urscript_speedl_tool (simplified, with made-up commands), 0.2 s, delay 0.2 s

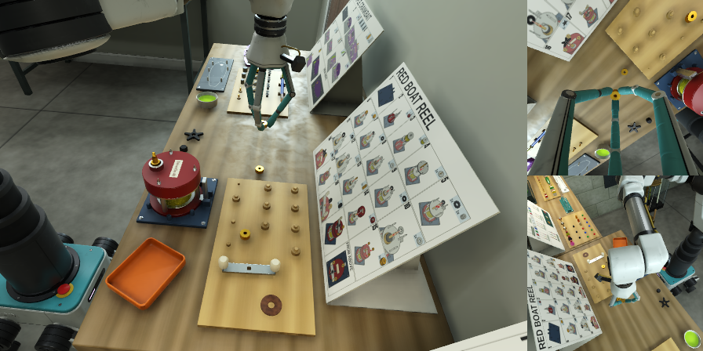R 26 410 621, 1 100 0, -98 1 -20, 14, tips 0 -12 199, 11 7 199, -13 8 199. Base. Camera 530, 4 68 73, 100 -6 0

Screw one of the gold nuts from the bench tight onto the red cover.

speedl(in_tool([0.074, 0.232, -0.028, 0.01, 0.00, -0.85]), a=5)
rq_move(255)
set_thumb([0.000, 0.000, 0.000])
set_index([0.000, 0.000, 0.000])
set_middle([0.007, -0.004, -0.003])
set_base([0.000, 0.000, 0.00])
